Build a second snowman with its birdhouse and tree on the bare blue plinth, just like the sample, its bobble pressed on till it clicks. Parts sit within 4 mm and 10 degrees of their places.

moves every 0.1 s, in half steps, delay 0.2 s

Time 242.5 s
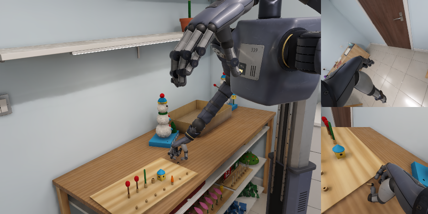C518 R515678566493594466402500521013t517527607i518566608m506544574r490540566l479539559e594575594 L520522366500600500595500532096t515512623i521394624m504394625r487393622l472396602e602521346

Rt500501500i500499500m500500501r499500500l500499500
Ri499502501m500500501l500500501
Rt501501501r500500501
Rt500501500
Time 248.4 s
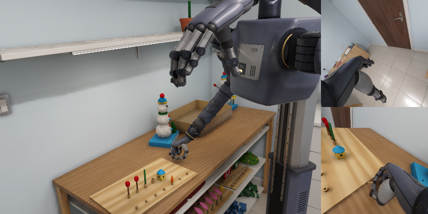C518 R515676567491594468403499524000t518535606i519556608m507544567r490542560l479540554e597574593 L520522366500600500595500533096t515512623i521394624m504394625r487393622l472396602e602521346

R520444563519532507500t501504498i501496498m500501498r500500498l500501499e566486461
R517446562519532507500t500505498i500495498m500500497r500501498l500501498e559490459
R515446562521532507500m500501498r500501498e554494454
R517446562521534507500t501506497i501494497m500501498r500501498l500500498e549498451
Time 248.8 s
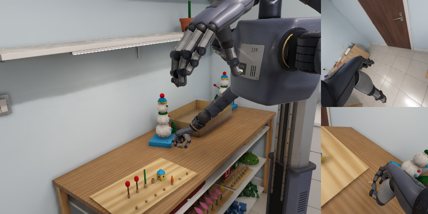C518 R519664581481597484411490544000t518535606i519556608m507544566r490542559l479541554e612571586 L520522366500600500595500532096t515512623i521394624m504394625r487393622l472396602e602520346

R519444561521534509500e540502450
R519446561521532509500t501507497m500500499e534506451
R517446562519532507500l500501500
R515446560519532507500
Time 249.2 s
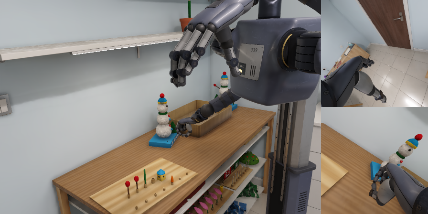C518 R523652595475597504425477562000t518535606i519555608m507545564r490543557l478541551e622570577 L520522366500600500595500533096t515512623i521394624m504394625r487393622l472396602e602520346

R515446560521532507500
R515448562521532507500
R517446562521534507500e500520469
R515446562521534509500e493522475
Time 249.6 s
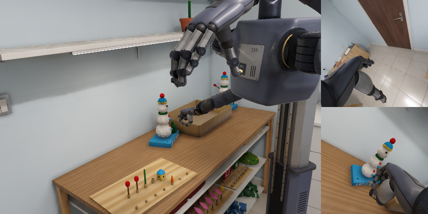C518 R526640609473593524443464574000t519535606i519555608m507545563r490543556l478542551e627572568 L520522366500600500595500533096t515512623i521394624m504394625r487393622l472396602e602521346

R515446562521532507500
R515448560519532507500
R515448562521532507500
R513448563521532507500
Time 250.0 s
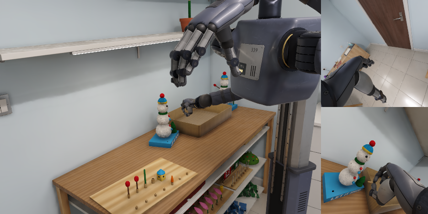C518 R530628623476587544464450579000t519535606i519555608m507545563r490543556l478542551e626576563 L520522366500600500595500532096t515512623i521394624m504394625r487393622l472396602e602520346

R513448561521532507500e468528503
R512450559519532507500e465526510
R509458549516526506500
R508470535511518503500t500506497i501495498r500500499
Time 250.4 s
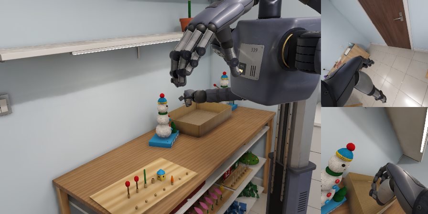C518 R533617637484578561486438577000t519535606i519555608m507545563r490543556l478542551e620582561 L520522366500600500595500532096t515512623i521394624m504394625r487393622l472396602e602520346

R505484519506510500500t500505497i501496498
Rt500503498i501498499r500500501l501499500
Ri500498499m500500502l501499501
Rr500499502l501499502
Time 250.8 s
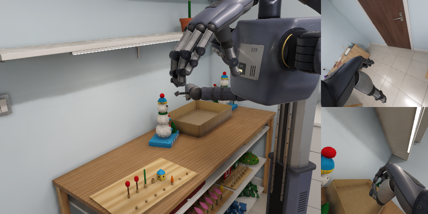C518 R535610645491572568498431573000t518535606i519555608m507545563r490543556l478542551e615585563 L520522366500600500595500533096t515512623i521394624m504394625r487393622l472396602e602520346

Ri500497499m500499503r500499502
hold
hold
R472512497e480506516
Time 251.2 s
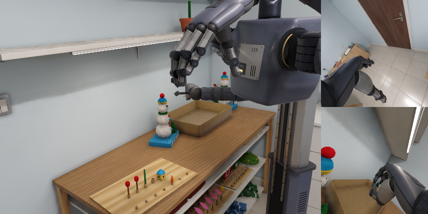C518 R535610645492572569498431572000t518535606i519556608m507544565r490542558l479541553e615585563 L520522366500600500595500533096t515512623i521394624m504394625r487393622l472396602e602520346

R447524496499498498500e463508539
R432528496499498496500e449514541
R431530496499498496500l500500501
R434528495499498496500e438532501
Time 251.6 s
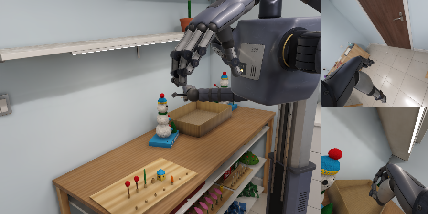C518 R530612645492572569498431572000t518535606i518556608m507544566r490542559l479541553e611586567 L520522366500600500595500533096t515512623i521394624m504394625r487393622l472396602e602520346

R442526493
R455520494t500503499
R468514496
R485508498500498500500
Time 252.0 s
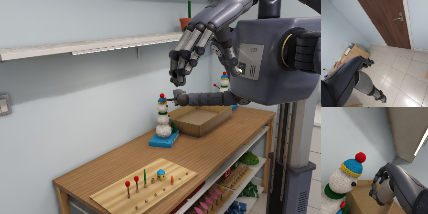C518 R516618644493573568495431573000t518535606i518556608m507544566r490542559l478541554e598592569 L520522366500600500595500532096t515512623i521394624m504394625r487393622l472396602e602520346

R496502501
hold
hold
hold
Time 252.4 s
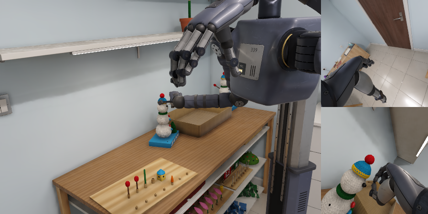C518 R512620643492573568494431572000t518535606i518556608m507544566r490542559l478541554e595594569 L520522366500600500595500532096t515512623i521394624m504394625r487393622l472396602e602520346

hold
hold
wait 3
R502500499
hold
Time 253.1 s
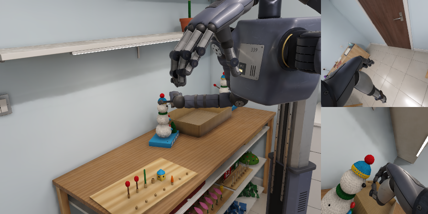C518 R512620643492573568494431573000t518535606i518556608m507544566r490542559l478541554e595594569 L520522366500600500595500533096t515512623i521394624m504394625r487393622l472396602e602520346

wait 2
R498502499
R494502500
R492504500
R491504498
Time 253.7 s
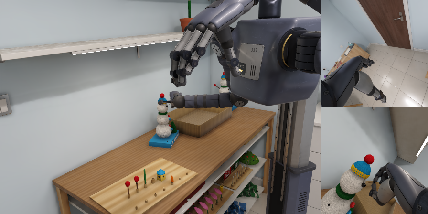C518 R512620643492573568494431573000t518535606i518556608m507544566r490542559l478541554e595594569 L520522366500600500595500532096t515512623i521394624m504394625r487393622l472396602e602520346

R491504498
R492502500
hold
hold
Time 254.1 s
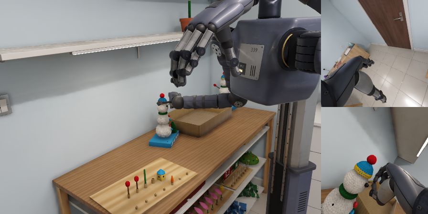C518 R510621643492573568494431573000t518535606i518556608m507544566r490542559l478541554e593594569 L520522366500600500595500532096t515512623i521394624m504394625r487393622l472396602e602520346

hold
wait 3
R496502499
R491504498
R489506499
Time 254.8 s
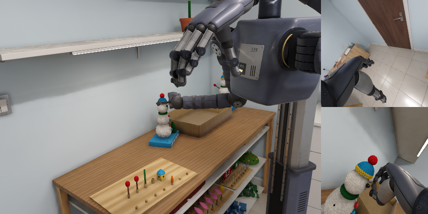C518 R509621643492573568494431573000t518535606i518556608m507544566r490542559l478541554e592594569 L520522366500600500595500532096t515512623i521394624m504394625r487393622l472396602e602520346

R489504499t500502499
R491502498t500501500i500499500
Rt500499500i500501500
Rt500498500i500502500
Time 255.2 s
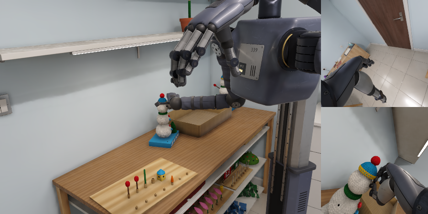C518 R507622643492573568494431573000t518535606i518556609m507544566r490542559l478541554e590595569 L520522366500600500595500532096t515512623i521394624m504394625r487393622l472396602e602520346

Rt500496500i500503499
Rt500495500i499504499
Rt500495500i499506500m500500503r500499503l500499502
Rm500500505r500498503l501498503
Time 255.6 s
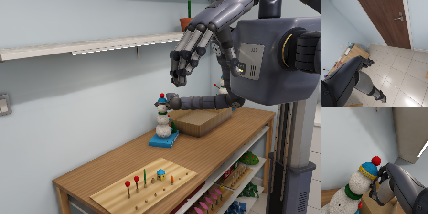C518 R507622643492573568494431573004t518532606i518559608m507544567r490542559l478541554e590595569 L520522366500600500595500532096t515512623i521394624m504394625r487393622l472396602e602520346

Ri500503500m500500506r500498503
Rr500499503l501499502
Rl500500502
Rt500502500m500500501r500500502
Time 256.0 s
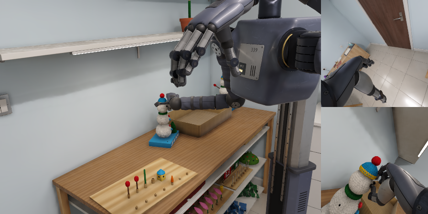C518 R507622643492573568494431573011t518528606i518564608m507544572r490540562l479539557e590595569 L520522366500600500595500532096t515512623i521394624m504394625r487393622l472396602e602520346

Rr500500502l500500501
R505494496l500500501
R518480489r500501501
R527470484e533490499
R529468484
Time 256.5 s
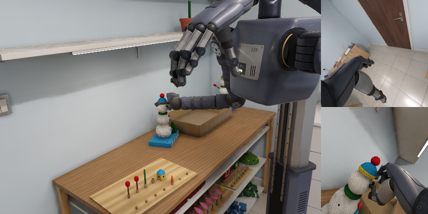C518 R508621642492573568494431573009t518530606i518565608m507544574r490540566l478539559e590595569 L520522366500600500595500533096t515512623i521394624m504394625r487393622l472396602e602520346

R522476488
R511488495
R502496499
hold
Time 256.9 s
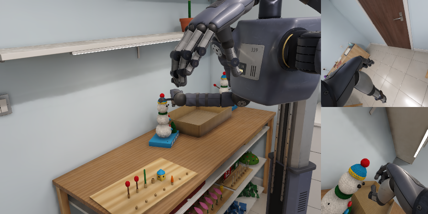C518 R513615639492573568494431573009t518530606i518565608m507544574r490540566l478539559e597593568 L520522366500600500595500533096t515512623i521394624m504394625r487393622l472396602e602520346

hold
Rt500499501i500500501
Rt500494507i498506508
Rt501482516i497521516
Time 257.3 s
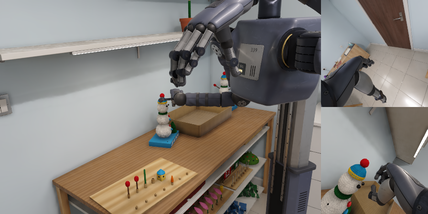C518 R513615639492573568494431573009t518530606i518565608m507544574r490540566l478539559e597593568 L520522366500600500595500532096t515512623i521394624m504394625r487393622l472396602e602520346

Rt500468516i498534514
Rt499469509i500528506
Rt498478501i501514499
Rt497490498i500506498
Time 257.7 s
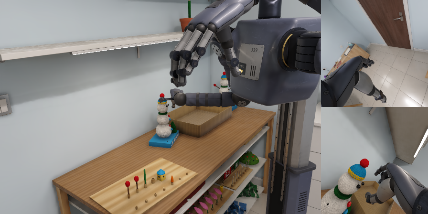C518 R513615639492573568494431573051t518504624i515596626m507544574r490540566l478539559e597593568 L520522366500600500595500532096t515512623i521394624m504394625r487393622l472396602e602520346

Rt498495498
Rt499498499
hold
hold
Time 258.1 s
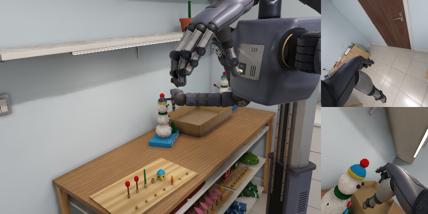C518 R513615639492573568494431573070t515489623i515602625m507544574r490540566l478539559e597593568 L520522366500600500595500532096t515512623i521394624m504394625r487393622l472396602e602520346

hold
R500502494499498498500t500502501i500499500
R499512465498492492500t500515502i500491501
R496522433494484487500t500517501i500489500e525488501
R494530410493478483500e532480512
R494534402493476481500t499510499i500496498e528484505
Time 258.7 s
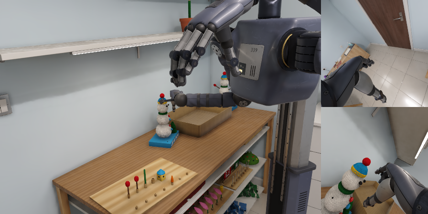C518 R513617634492574567489433573057t515497625i515594627m507544574r490540566l478539559e598593567 L520522366500600500595500533096t515512623i521394624m504394625r487393622l472396602e602520346

R495536398492474479500t500514500i500492499e521488502
R494536396492474479500t500514500i500488500e514486513
R492536396492474479500t500511500i500487500e507490511
R493536398490474480500t500509500i500488500e503500497
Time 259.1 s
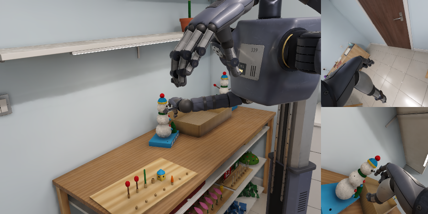C518 R511624613491578562466439572035t515514624i515585625m507544574r490540566l478539559e604590568 L520522366500600500595500533096t515512623i521394624m504394625r487393622l472396602e602521346

R493536398490474480500t500501500i500495500e501506487
R492536396490474480500t500502499i500496499r500500499e495510483
R492534396493476481500t500501500i500497500r499500500e493512481
R492534396493476481500t500503500i500496500r500500501e483512492
